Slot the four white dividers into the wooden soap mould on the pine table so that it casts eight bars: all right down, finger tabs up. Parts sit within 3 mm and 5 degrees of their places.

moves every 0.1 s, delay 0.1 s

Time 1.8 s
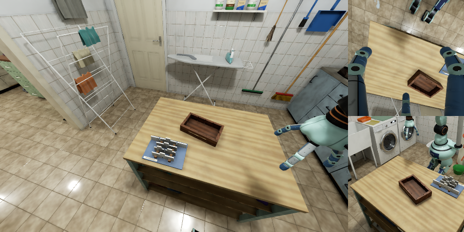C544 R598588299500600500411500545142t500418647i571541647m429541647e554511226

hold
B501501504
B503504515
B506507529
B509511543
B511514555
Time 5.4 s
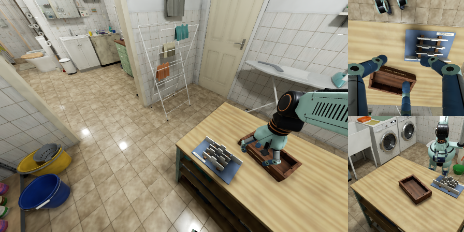C544 R582615315500600500477500597066t500452646i532519647m468519647e557516240

R488519511500519500500t500512500i490494500m510494500
R489520511501519500500t500512500i490494500m510494500
R489519511501518500500t500512500i491495500m509495500
R489519511500518500500t500512500i495497500m505497500
R488520512500519500500t500512500i497498500m503498500
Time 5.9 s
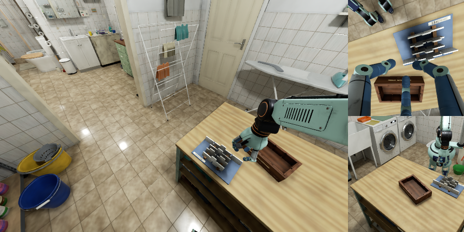C544 R576626321500600500513500599032t500472647i519511647m481511647e558519248

R489519512501518500500t500503499i494496498m506496498
R489519511501518500500t500512494i482489490m518489490
R489520510500519500500t500504499i496498498m504498498
R490521510500519500500t500511497i491495495m509495495
R491522509501518501500t500497503i510506505m490506505
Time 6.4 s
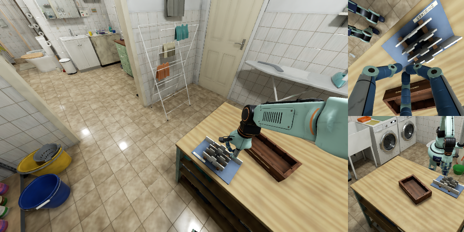C544 R570636327500600499547500588007t500484644i508505642m492505642e557524257

R493523507501518500500t500496503
R494523505500518500500
R496522503500516500500
R498519502500512500500
R499511501501506500500
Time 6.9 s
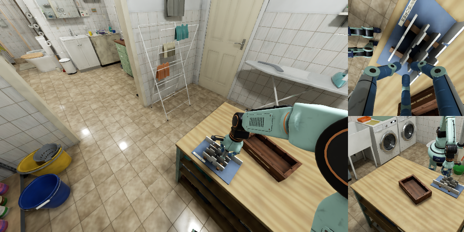C544 R567648329500600499571500570023t500480647i517510646m483510646e558530264

hold
hold
hold
R501508499499500500500
R501516498
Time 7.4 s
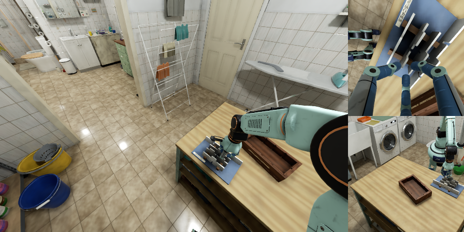C544 R567650330500600500572500569024t500480647i517510646m483510646e558530264

R501519499
R500517500
R500510500
hold
hold
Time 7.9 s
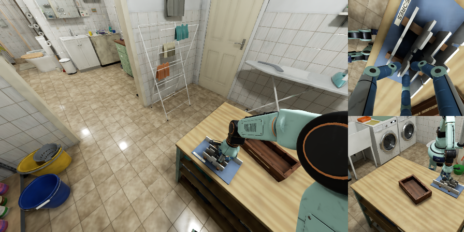C544 R567657329500600499572500569024t500480647i517510646m483510646e559534268

hold
Rt500505500i496498500m504498500
hold
Rt500506500i496498500m504498500
Rt500505500i496498500m504498500
Rt500505500i496498500m504498500
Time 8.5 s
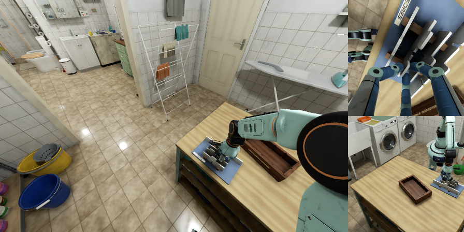C544 R567657329500600499572500569013t500487647i513507647m487507647e559534268

Rt500506500i496498500m504498500
Rt500500499i495497500m502498500
Ri495496500m500499500
Ri494496499
Rt500502499i498498498m502499499
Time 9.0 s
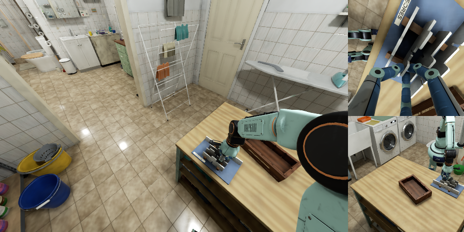C544 R567657329500600499572500569008t500487647i508506648m489506647e559534268

Rt500515493i485490489m517490490
Rt500526484i473483475m530483476
Rt500532476i466478464m534479465
Rt500531477i467479465m533480466
R500493500500500501500i467479465
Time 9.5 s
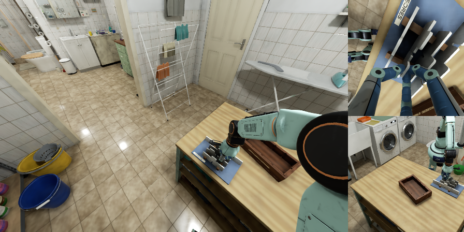C544 R567657329500600499572500569000t500490645i505505645m495505645e559534268

R500482500501500502500t500529479
R502470500
R504459500501500501500
R507460501501503501500
R512472502500509501500
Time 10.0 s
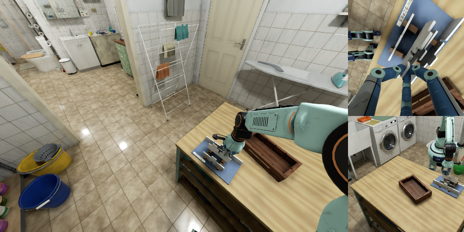C544 R569643329498600501572500569000t500490645i505505645m495505645e558528262

R517482503500514501500
R520490503500517500500
R521495502501518500500
R522498503501518500500
R523499503500519500500
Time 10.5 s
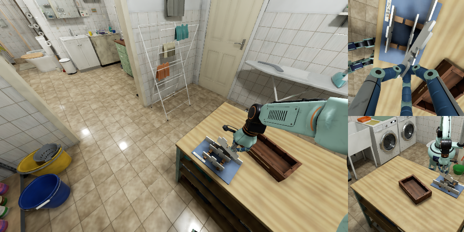C544 R580635331498600503590501543000t500490645i505505645m495505645e562526258

R523500503500519499500
R523500503501519499500
R522500502501518499500
R522500502501518500500
R523501503501518500500
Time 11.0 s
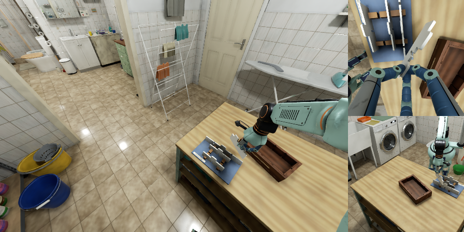C544 R592636332499600504600500509000t500490645i505505645m495505645e566529260

R523501503501518499500
R522500503501518499500
R522500503501519500500
R522500502501519500500
R523500503501518499500
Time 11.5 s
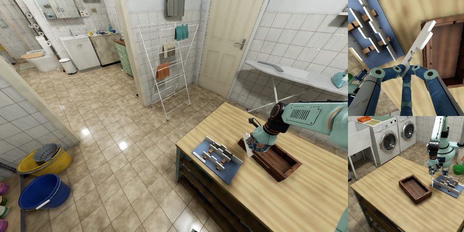C544 R604636334501600506596501473000t500490645i505505645m495505645e571532261

R523500503501518499500
R522501503501518500500
R522500502501519500500
R522500502501519499500
R523500503501519499500
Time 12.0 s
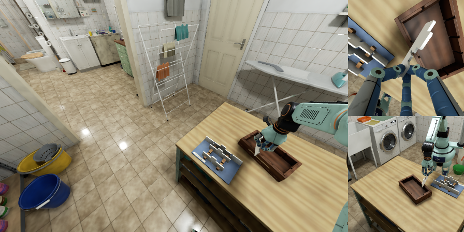C544 R617636335504600506581501441000t500490645i505505645m495505645e576535263

R523500503501518499500
R522501503501518500500
R523501503501518500500
R522502503501518500500
R519505502501516499500
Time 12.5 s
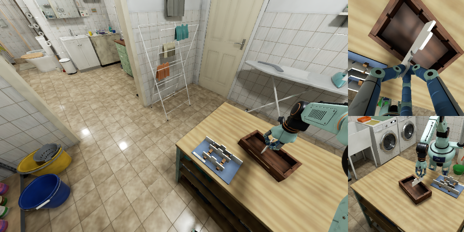C544 R628636337506600506559502420000t500490645i505505645m495505645e580540265

R515510502501512499500
R508510502500507500500
R503506501500503500500
hold
hold
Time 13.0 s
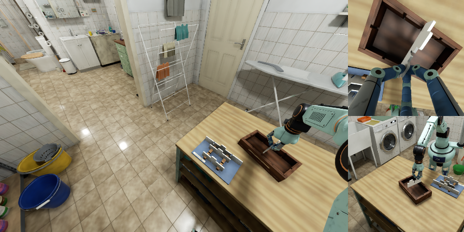C544 R634640337507600506546502411000t500490645i505505645m495505645e584544268

R500502499499500499500
R500505498
R500506498
R500506499499500500500
R500507500
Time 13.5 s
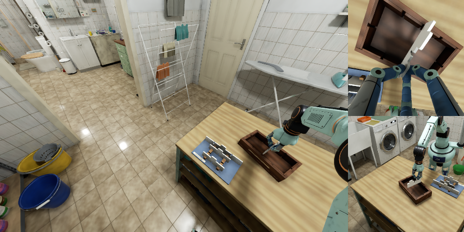C544 R634642337508600504546501411000t500490645i505505645m495505645e584545268

R500508500
R499506499
R498505499
R499505500499500501500
R501506501498500503500
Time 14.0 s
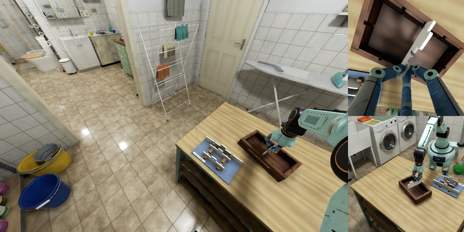C544 R633646337507600504546500411000t500490645i505505645m495505645e584546269

R502508501498500504500
R502510501499499504500
R502512501499500502500
R501515500
R501515500
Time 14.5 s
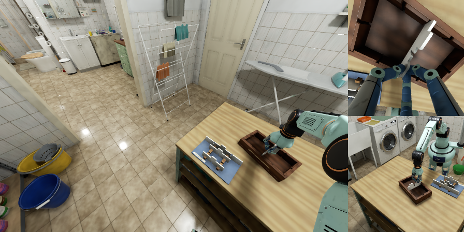C544 R634652337502600501546500411000t500490645i505505645m495505645e588552272

R500514500
R500507500
R500502500
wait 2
Rt500523485i473483476m526484477
Rt500508496i490493494m510494494
Rt500499500i501500500m499500500
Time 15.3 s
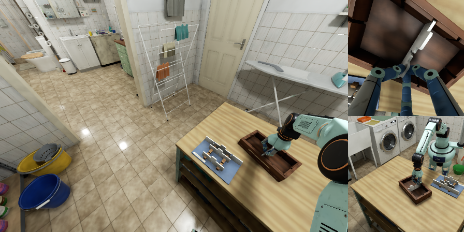C544 R634655337502600501546500411000t500490645i505505645m495505645e588554273

Rt500497500i502501500m498501500
Rt500497499i503502499m497502499
hold
Rm499501500
Ri503501501m498501501
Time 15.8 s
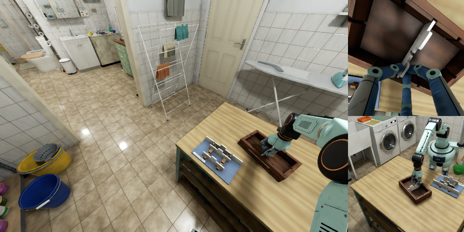C544 R634655337502600501546500411008t500486645i508507645m491507644e588554273

Rt500500501i504501501m497501501
Rt500499501i504501501m496500501
Rt500499501i503501501m497500501
Rt500499501i502500501m498500501
hold
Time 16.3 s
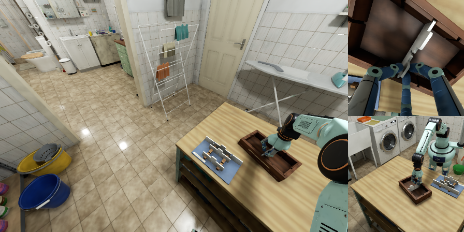C544 R634655337502600501546500411015t500484647i513508647m487508646e588554273

R500498500t500496500i504502500m496502500
R500490500t500496500i504502500m496502500
R500482500500499500500
R498479500500494500500
R495483499500488500500
R491486499500484500500
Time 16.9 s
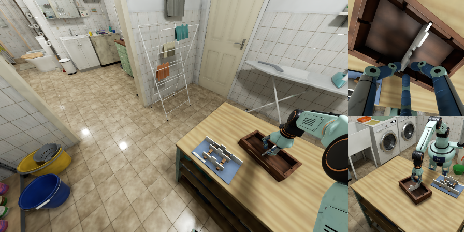C544 R634648337502600501551500414023t500480647i517510647m483510646e586550271

R488489499500482500500
R485493499499481500500
R484497499499482501500
R484499499500482501500
R483500499500482500500
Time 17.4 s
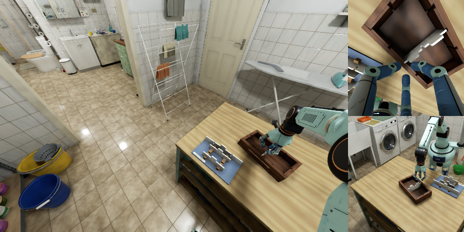C544 R626644336501600501577500436023t500480647i517510647m483510646e582544269

R483501499499482500500
R483500499499482500500
R483500499500482501500
R483500499500482501500
R483501499500482500500
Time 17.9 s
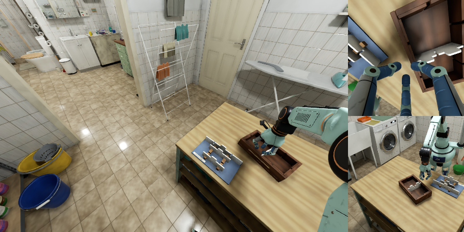C544 R617644336501600501594500466023t500480647i517510647m483510646e578541268

R484501499500482500500
R483500498499482500500
R483500498499482500500
R483500499500482501500
R483501499500482501500
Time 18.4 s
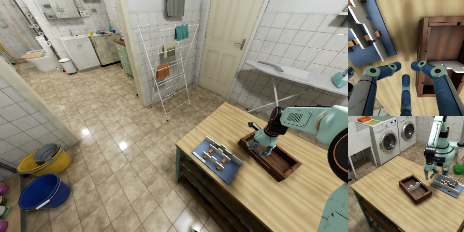C544 R608645335501600501600499500023t500480647i517510647m483510646e574538267

R483500499499482500500
R483500499499482500500
R483500499500482500500
R484501498500482500500
R484501499500482501500
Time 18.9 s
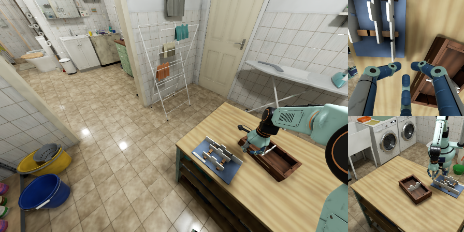C544 R598645334501600501594499534023t500480647i517510647m483510646e570535266

R483502499499482501500
R484503499499482500500
R485506499500483500500
R489509499500485500500
R493511499500488500500
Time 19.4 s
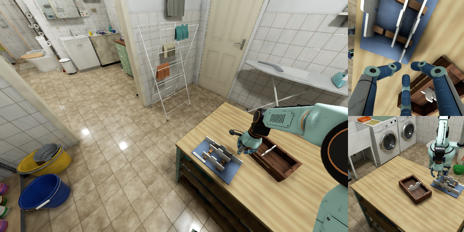C544 R590647334500600500578500563023t500480647i517510647m483510646e567534267

R496508499
hold
R500500500500500500500
hold
R500501501
R500508501
